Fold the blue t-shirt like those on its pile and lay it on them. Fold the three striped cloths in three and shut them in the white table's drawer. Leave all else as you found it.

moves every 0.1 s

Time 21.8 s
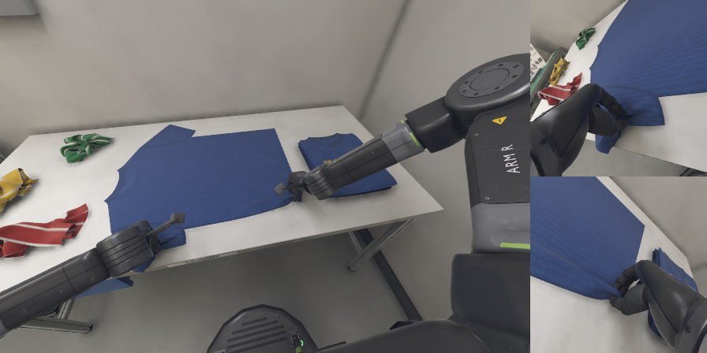C548 R526639352500600501479499598012t515533625i521561625m504559625r487549622l472553610e584534317 L421639306499600501567501425007t515466625i521445627m504443626r487449622l472447610e374591240 E488545

Rt500506500i500496500m500496500 Lt500492499i500503499m500506500
Rt500506499i501496500m500496500r500499500 Lm500506499r500502500
Rt500507499i501496500m500495500 Lt501496499m500507499
Rt499506499i500495500m500495500 Lt502482494i499511496m500504497
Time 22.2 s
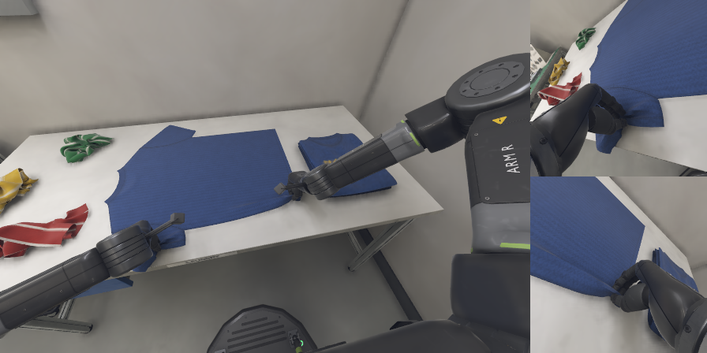C548 R526639352500600501479499598002t516538625i521556625m504554625r487547621l472549610e584534317 L421639306499600501567501425002t514464626i521446626m504448626r487453622l473451610e374591240 E488545

Rt499505500i500495500m500495500 Lt504469487i498518493m501507496
Rt499502500i500494500m500495500 Lt506459479i498524490m501510494
Rt500505498i500497499m500498499
Rt501519493i499491496m501494497 L500503499t507460479i502523489
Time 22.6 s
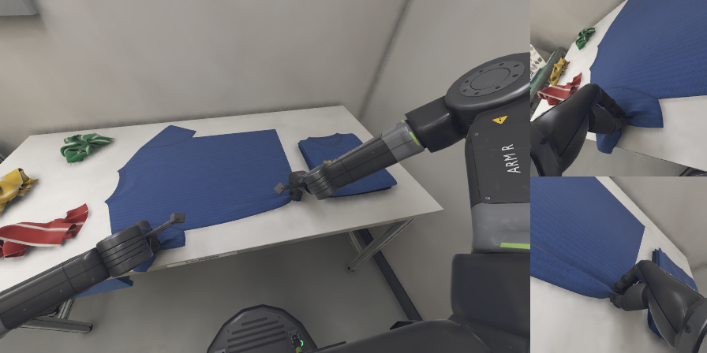C548 R526639352500600501479499598000t515537625i521552626m504552626r487547621l472549610e584533317 L421639306499600500567501425000t514463625i520449626m504447626r487453622l473451610e374591240 E488545

R501501498t503533486i498484493m501491496 L500500499498500498500
R501497498t505542479i498480490m501488495 L500496499497500497500t506459479i498523489
R501492498m501488494e508499496 L500491500496500496500
R501487497e511496494 L501486499495500496500
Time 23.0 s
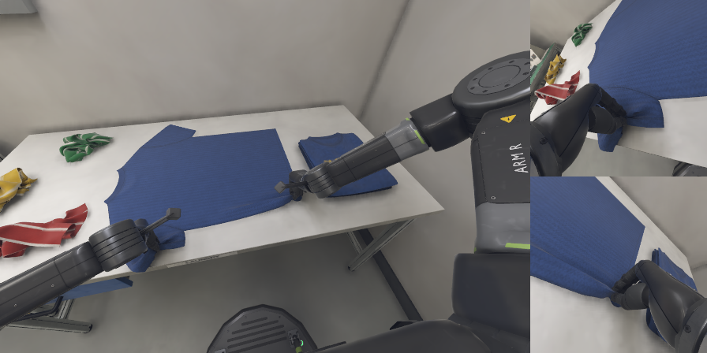C548 R527636351500600500479500598000t516540625i521554626m505553627r487547621l472549610e586532315 L421636305504600495567494426000t515462625i522448626m504447626r487453622l473451610e374589239 E488545

R503488493t505540479 L503488494495500496500m501512494
R505493488m500486493 L505493488495501496500
R507497485 L506497485495501495500e496493495
R507498484 L506499484494500495500e496493495
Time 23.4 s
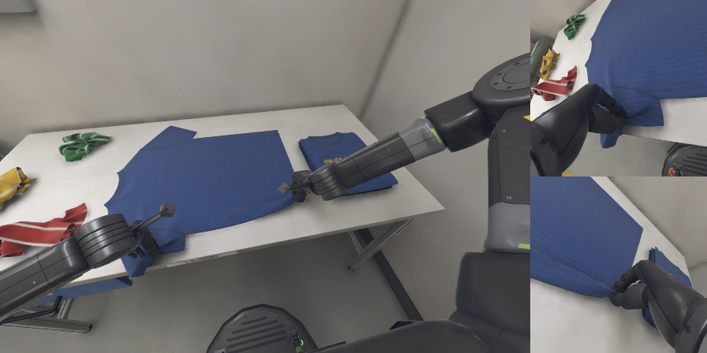C548 R528634347500600500479500598000t516540625i521554627m506554627r487547621l472549610e590531313 L423633301510599489565485426000t515462625i522448626m506447626r487453622l473451610e372587239 E488545

R507498484 L506498485495500496500
R507499485 L506499485495501496500
R506499487 L505499487495501496500
R504498490 L504498491497501497500
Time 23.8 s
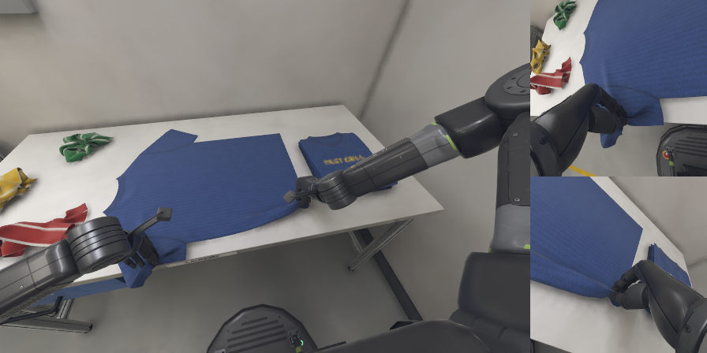C548 R531633341500600501479499598000t516540625i521554627m506554627r487547621l472549610e594532311 L425633294516597481564475427000t515462625i522448626m506447626r487453622l473451610e371586237 E488545

R502499494499500500500 L502498495
L501499498499500499500
hold
L500500500
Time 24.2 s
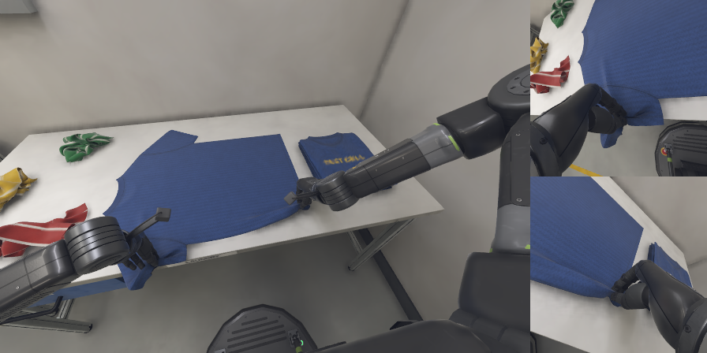C548 R531633339500600500479500598000t516540625i521554627m506554627r487547621l472549610e594531311 L426633294517596480563474427000t515462625i522448626m506447626r487453622l473451610e371585236 E488545

hold
hold
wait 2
R502499495 L502499496499500499500
R504499490 L503499491497501498500
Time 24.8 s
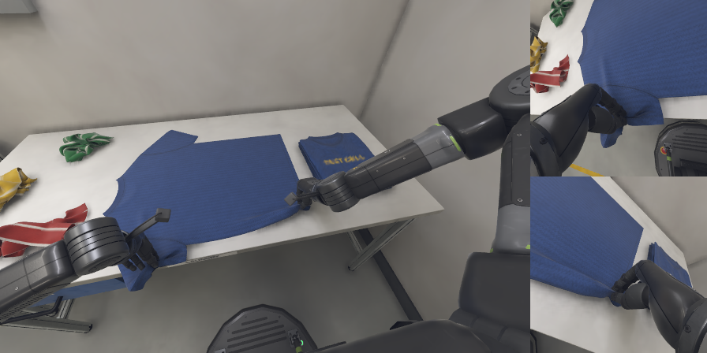C548 R532633338500600500479500598000t516540625i521554627m506554627r487547621l472549610e595531310 L426633292518596479563472427000t515462625i522448626m506447626r487453622l473451610e371585236 E488545

R506500484 L505500485495501496500
R507500480 L507500481493501494500
R508500477 L507501478492501494500
R508500478 L507501479492501494500
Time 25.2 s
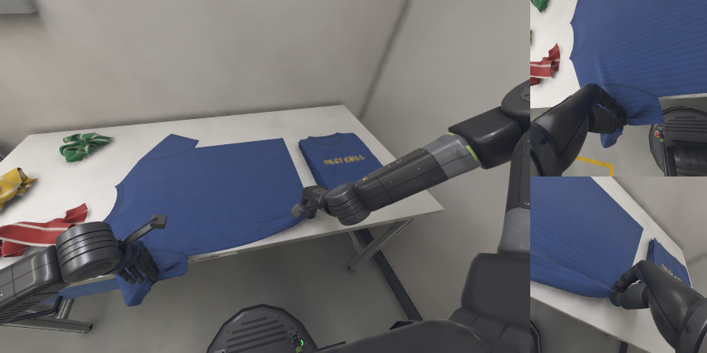C548 R535633330500600500479500598000t516540625i521554627m506554627r487547621l472549610e599533308 L429634284525592469559461430000t515463626i522448626m506447626r487453622l473451610e370584233 E488545

R508500478 L507500480492501494500
R507500480 L507499482493502494500
R505497488 L504493490496503496500
R502495496498500500500 L501485500498505498500
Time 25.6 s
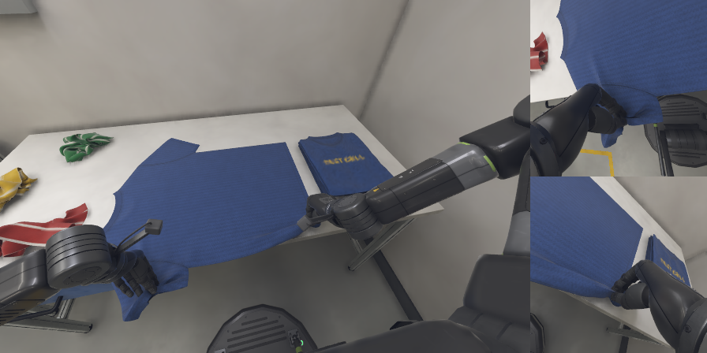C548 R537633324500600499479500598000t516540625i521554627m506554627r487547621l472549610e603535306 L431632278530587461554451431000t515463626i522448626m506447626r487453622l473451610e368582230 E488545

R500493501497500499500 L499480506499506499500
R500492504497500499500 L499479508500506500500
R499491504497500499500 L499479509501505501500
R499491504 L499479510501505501500
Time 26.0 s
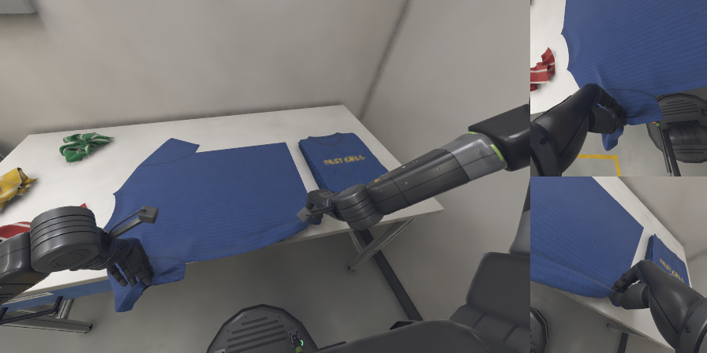C548 R537630325501600495479505598000t516540625i521554627m506554627r487547621l472549610e603530305 L431623282526588459548452427000t515463626i522448626m506448626r487453622l473451610e368580234 E488545

R499492505498500500500 L498480512501506500500
R499493506497500500500 L498481513501506500500
R499493506497500499500 L497483514500506501500
R499493507497500499500 L497483516501506501500
